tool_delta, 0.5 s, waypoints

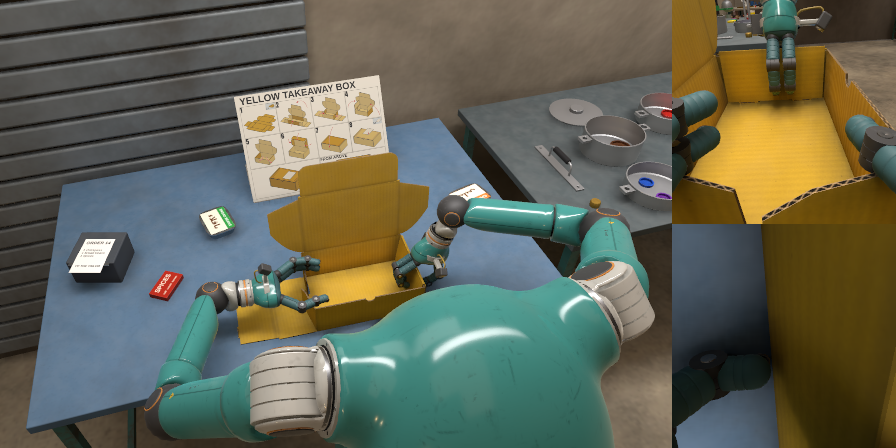R 155 1018 880, -33 94 -8, -91 -34 -22, 22, tips 0 -16 125, 12 24 128, -12 23 129. L -69 936 823, 97 6 23, 22 10 -97, 76, tips 0 46 146, 12 -47 147, -12 -47 147. Base. Camera 1029, -2 68 74, 100 3 0

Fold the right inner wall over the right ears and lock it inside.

R499499500500500500478t500510498i500487497m500487496 L489502500500500501502t500501500i500500500m500500500 B500500500
